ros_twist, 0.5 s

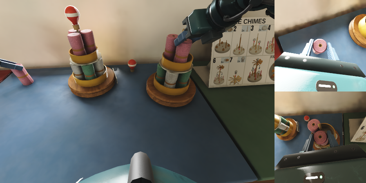R 519 -144 242, 67 24 -70, 34 -94 0, 45. L 585 562 98, 61 -35 -70, -50 -87 0, 45. Base. Head 1 43. Camera 112 2 394, 73 2 -68, 2 -100 0

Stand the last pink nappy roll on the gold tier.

right_twist: {linear: {x: 0.000, y: 0.001, z: 0.002}, angular: {x: 0.01, y: -0.01, z: 0.00}}
right_gripper: {position: 0.055}
left_twist: {linear: {x: 0.000, y: 0.000, z: 0.002}, angular: {x: 0.00, y: 0.00, z: 0.00}}
left_gripper: {position: 0.041}
cmd_vel: {linear: {x: 0.000, y: 0.000}, angular: {z: 0.000}}
head: {pan: 0.00, tilt: 0.00}
